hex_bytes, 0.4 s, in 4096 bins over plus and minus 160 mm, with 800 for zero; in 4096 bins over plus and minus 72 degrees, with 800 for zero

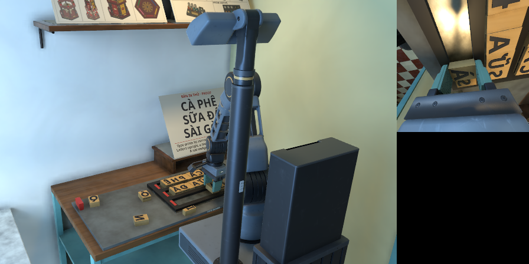R 84 735 1337, -4 100 5, -57 -7 82, 49. Base. Camera 790, 1 35 94, 100 -4 0

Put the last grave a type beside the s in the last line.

7D480486D84F80B80192F800800800
